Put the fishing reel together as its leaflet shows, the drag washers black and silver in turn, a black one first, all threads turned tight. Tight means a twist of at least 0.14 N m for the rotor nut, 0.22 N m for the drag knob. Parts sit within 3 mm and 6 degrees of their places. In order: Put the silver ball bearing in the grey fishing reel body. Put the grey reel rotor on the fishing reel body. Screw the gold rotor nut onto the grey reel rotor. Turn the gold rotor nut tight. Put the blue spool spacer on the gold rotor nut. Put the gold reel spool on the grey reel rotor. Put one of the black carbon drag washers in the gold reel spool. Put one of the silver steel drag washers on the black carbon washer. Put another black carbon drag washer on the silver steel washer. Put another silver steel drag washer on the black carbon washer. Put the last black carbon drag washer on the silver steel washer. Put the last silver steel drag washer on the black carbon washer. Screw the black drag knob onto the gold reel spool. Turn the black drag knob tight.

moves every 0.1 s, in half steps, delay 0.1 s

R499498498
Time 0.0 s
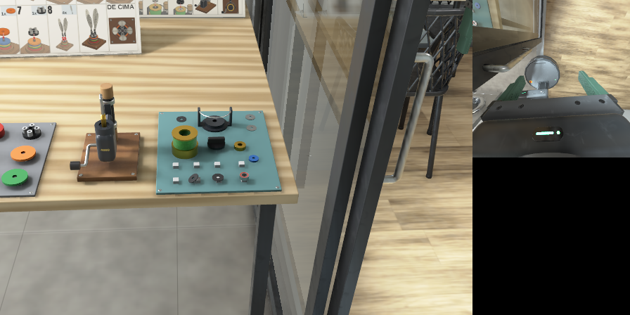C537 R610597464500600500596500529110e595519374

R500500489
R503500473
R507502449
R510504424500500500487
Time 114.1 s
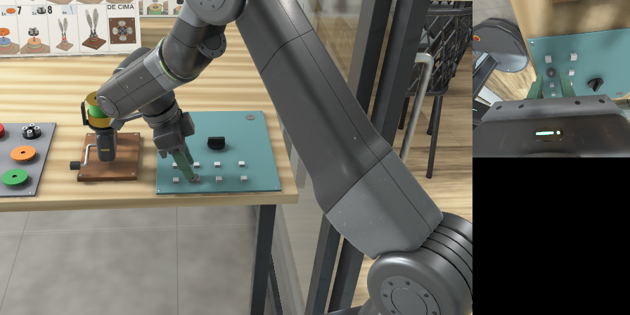C537 R483675474535594503492500600033e501556419

R508518499498498501500
R510524498
R510520498
R506512500
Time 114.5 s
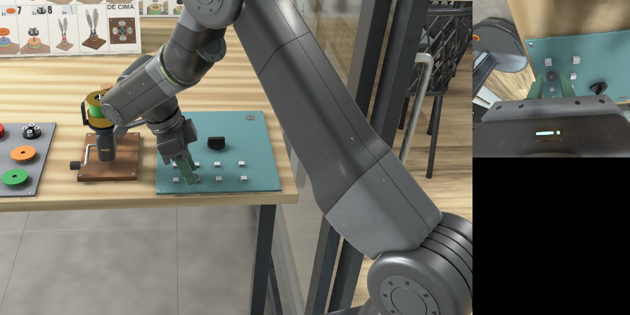C537 R484679474535594503491501600033e501557420

hold
hold
R502498499501500502491
hold
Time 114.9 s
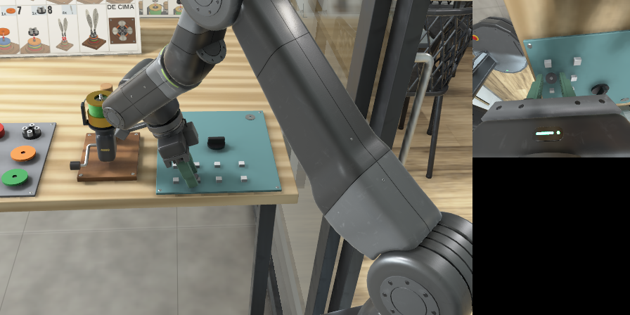C537 R485681474534594503491500600033e500558421

hold
hold
R504500499500500500494
hold
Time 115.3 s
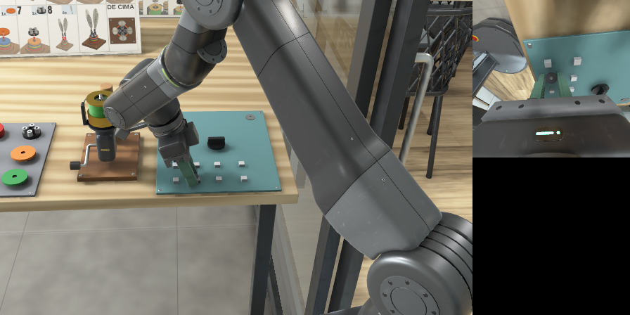C537 R485681474534594503491500600024e500558421

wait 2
R497484497
R489464498
R476434498500500504500
R464412500500500511500
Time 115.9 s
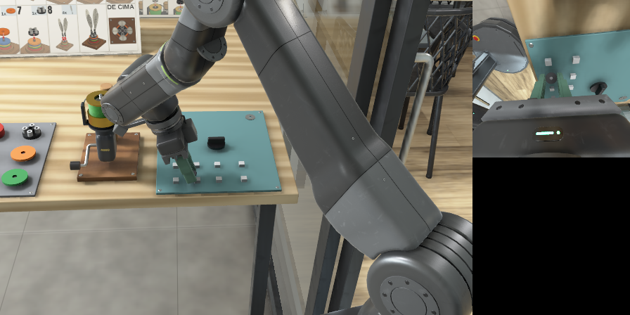C537 R484677474534594503491500600023e501556419

R450402503499500520500
R441404509496500525500
R433410514497500527500
R428416518498500529500
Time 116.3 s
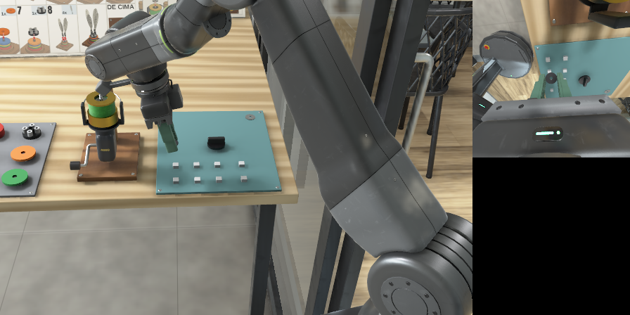C537 R473658475522598502491500600023e506548414

R422420520497500531500
R419426523497500531500
R413438525498500529500
R413452523497500527500
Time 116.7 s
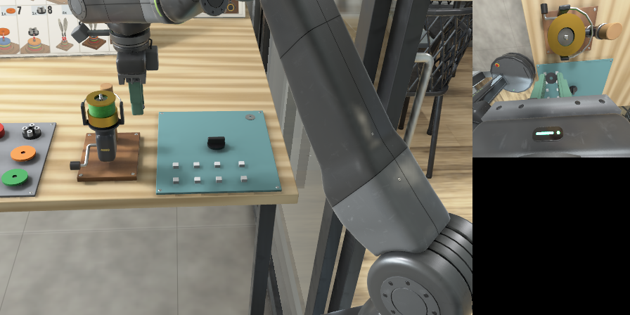C537 R456641480500600500491500600023e509546413

R430476517497500520500
R454498513499500513500
R479510506500500506500
R494508500
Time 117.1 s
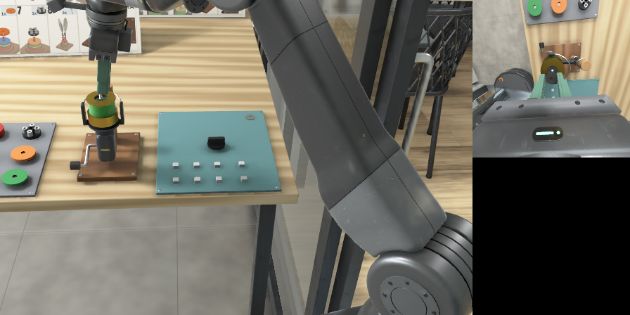C537 R441635484486599498491501600023e505551416

R501504497501500502500
hold
hold
R502498499
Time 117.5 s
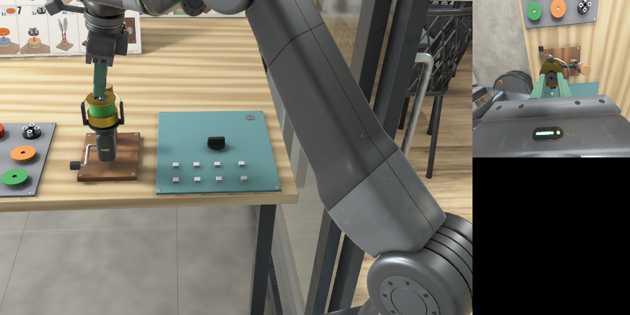C537 R440637485485599498491500600023e504551416

R502500499
R504506499
R506510498
R504512499
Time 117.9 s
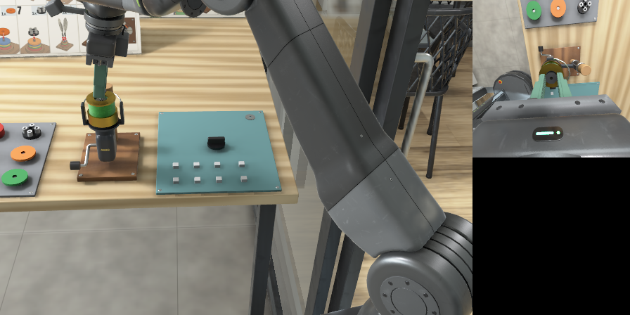C537 R440638485485599498491500600023e504551416

R502512499
hold
hold
hold
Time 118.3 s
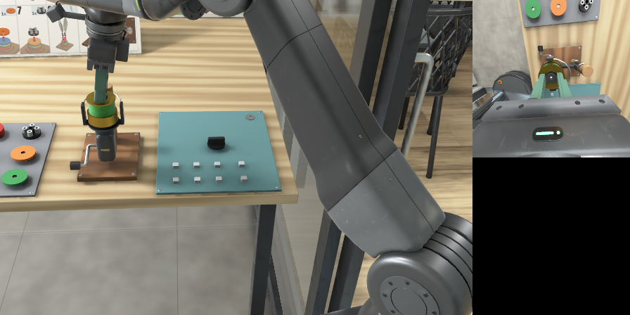C537 R440640485485599498491500600023e504552417

R502498499500500500510
R502500499500500500507
hold
hold
R501500497
